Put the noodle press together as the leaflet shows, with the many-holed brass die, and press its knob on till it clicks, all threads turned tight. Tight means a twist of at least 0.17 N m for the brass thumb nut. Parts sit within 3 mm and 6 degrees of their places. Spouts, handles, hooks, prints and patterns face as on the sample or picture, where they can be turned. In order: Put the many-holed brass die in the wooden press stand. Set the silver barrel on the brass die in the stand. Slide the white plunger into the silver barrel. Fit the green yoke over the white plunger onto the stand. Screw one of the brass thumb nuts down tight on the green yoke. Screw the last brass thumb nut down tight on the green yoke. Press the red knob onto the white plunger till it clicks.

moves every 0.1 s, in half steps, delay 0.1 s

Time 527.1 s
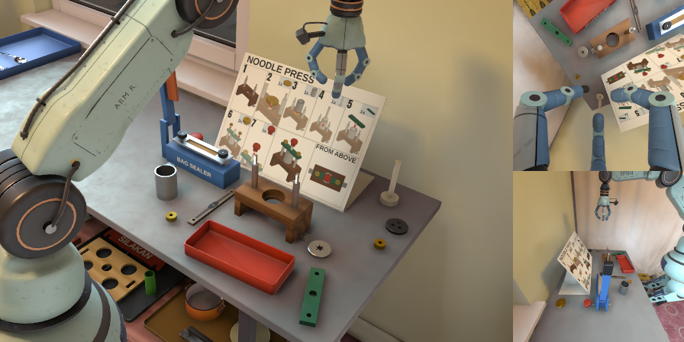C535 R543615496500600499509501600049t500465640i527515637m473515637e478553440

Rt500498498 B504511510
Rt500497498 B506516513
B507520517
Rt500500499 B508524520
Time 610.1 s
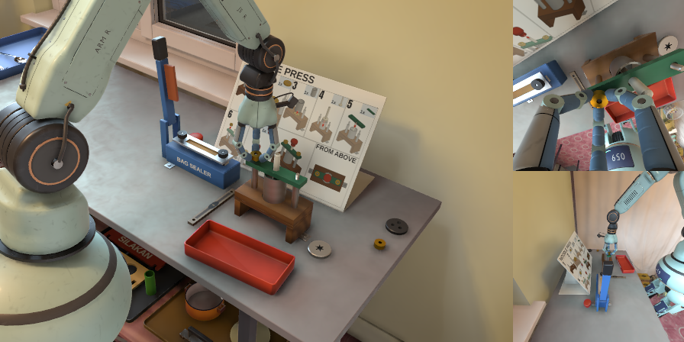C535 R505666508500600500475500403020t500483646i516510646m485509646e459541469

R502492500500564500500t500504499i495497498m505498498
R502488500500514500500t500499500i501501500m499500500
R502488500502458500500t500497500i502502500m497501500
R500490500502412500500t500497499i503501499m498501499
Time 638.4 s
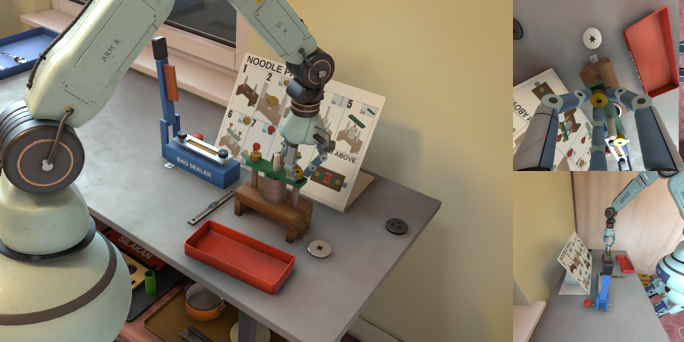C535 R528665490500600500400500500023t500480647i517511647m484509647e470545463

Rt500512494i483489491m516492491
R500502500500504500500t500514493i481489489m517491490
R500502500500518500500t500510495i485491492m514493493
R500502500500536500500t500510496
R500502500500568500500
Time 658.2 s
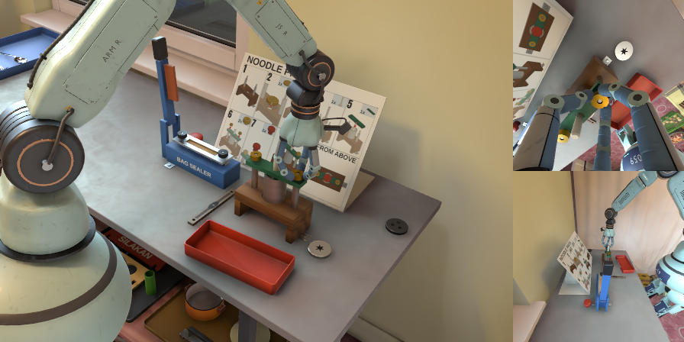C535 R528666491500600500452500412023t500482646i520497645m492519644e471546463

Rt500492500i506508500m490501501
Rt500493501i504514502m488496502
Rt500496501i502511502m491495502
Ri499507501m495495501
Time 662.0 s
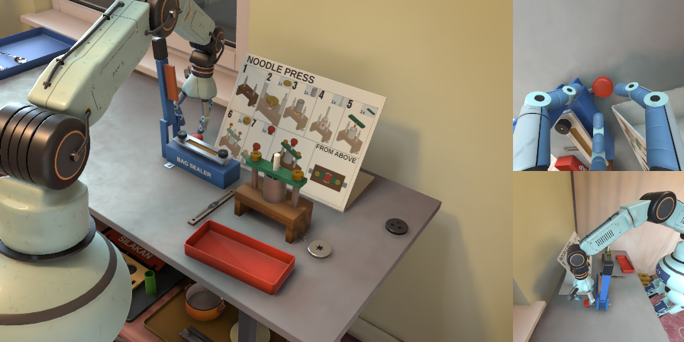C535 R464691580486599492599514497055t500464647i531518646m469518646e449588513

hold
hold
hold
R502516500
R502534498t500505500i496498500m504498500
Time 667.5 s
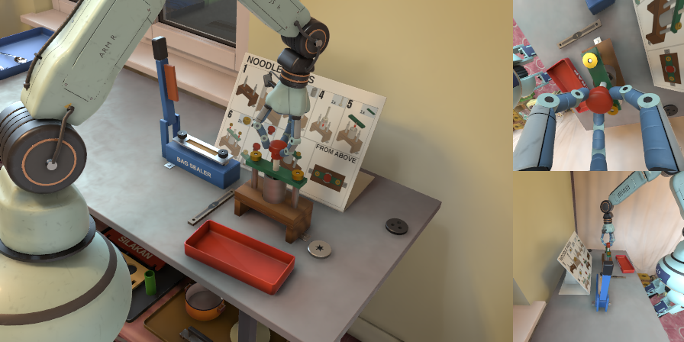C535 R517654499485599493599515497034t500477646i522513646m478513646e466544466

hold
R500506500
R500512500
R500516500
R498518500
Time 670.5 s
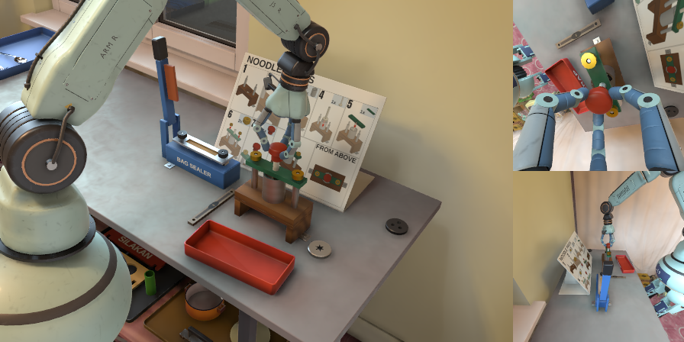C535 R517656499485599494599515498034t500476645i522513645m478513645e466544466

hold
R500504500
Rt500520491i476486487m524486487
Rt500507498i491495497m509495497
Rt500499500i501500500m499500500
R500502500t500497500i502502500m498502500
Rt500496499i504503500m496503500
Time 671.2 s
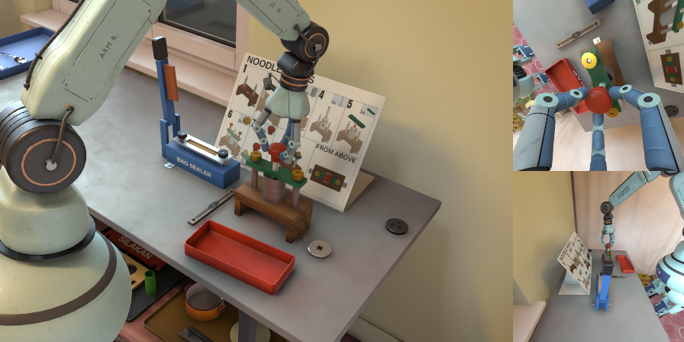C535 R517656499485599494599515498037t500474646i523513645m476513645e466544466

Rt500489500i509506501m491506501
R500502500t500488500i510506501m490506501
Rt500492501i506504501m494504501
Rm498501501
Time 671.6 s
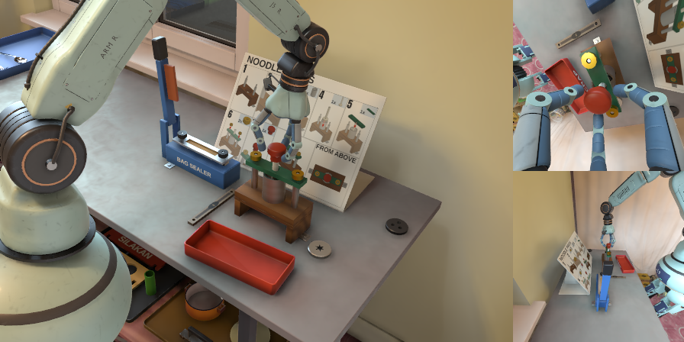C535 R517656499485599494599515498058t500463646i532518646m468518646e466544466

hold
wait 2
R500498500
R500492500
R500484500
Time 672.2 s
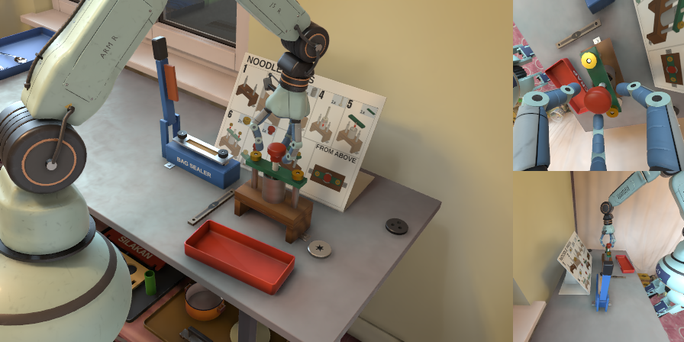C535 R517656499485599494599515498060t500462646i533519646m467519647e466544466

R500470500
R500454500
R500442500
R500436500
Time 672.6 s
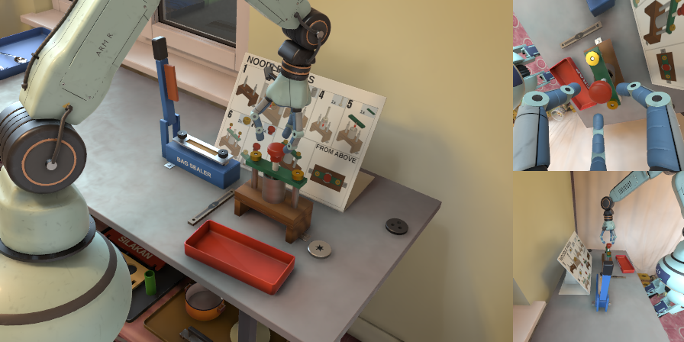C535 R517646499485599494599515498060t500462646i533519646m467519647e463541463

R500438500
R502442502
R500454500
R500468500
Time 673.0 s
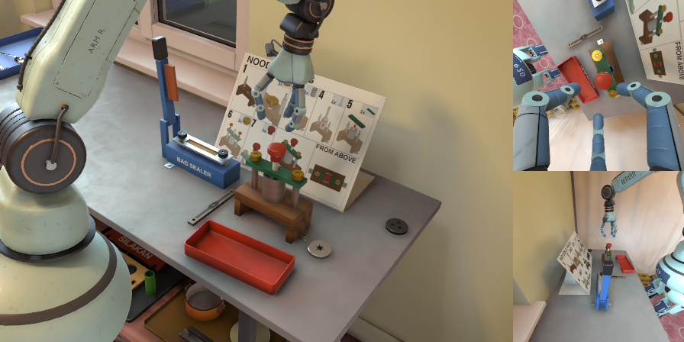C535 R517634499485599494599514498060t500462646i533519646m467519647e459537461

R500486500
hold
hold
hold
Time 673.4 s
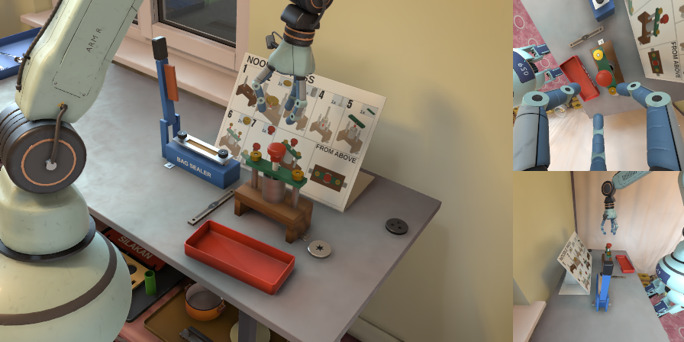C535 R517632499485599494599515498060t500462646i533519646m467519647e458537461

hold
hold
hold
hold
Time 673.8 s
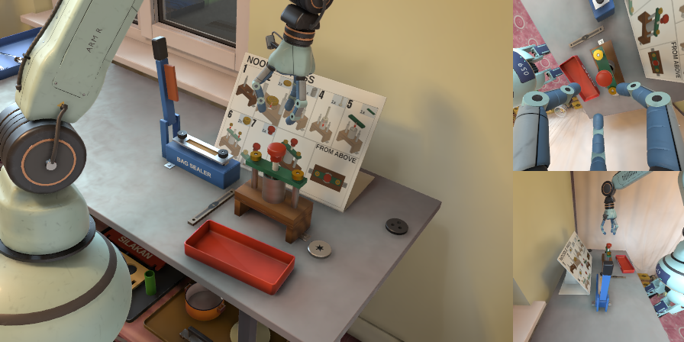C535 R517632499485599494599515498060t500462646i533519646m467519647e458537461

hold
hold
hold
hold
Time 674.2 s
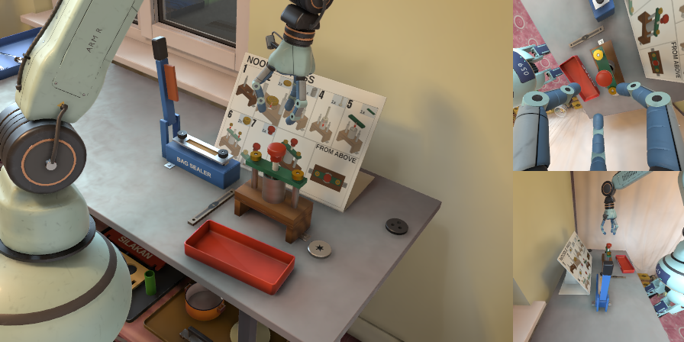C535 R517632499485599494599515498060t500462646i533519646m467519647e458537461

done
